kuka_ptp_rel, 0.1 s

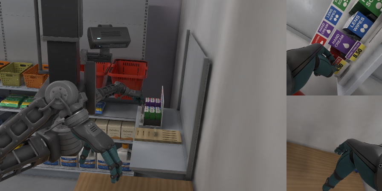R joints 94 136 -36 134 110 -99 32, 174 -491 468, 1 0 -100, 87 -49 1, 96, tips 15 -12 123, 21 106 124, 4 106 125, -13 107 122. L joints 0 56 39 40 -75 56 76, 403 853 63, 48 29 -83, -87 25 -42, 0, tips 20 -52 118, 21 -65 125, 5 -36 72, -9 -32 67. Torso joints 379. Base. Camera 211 -1143 953, 9 92 -38, 99 -7 7

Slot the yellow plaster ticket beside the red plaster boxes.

L: PTP_REL {A1 0.37, A2 -0.09, A3 -0.20, A4 -0.47, A5 0.05, A6 0.01, A7 -0.45}
L: GRIP(0.2)
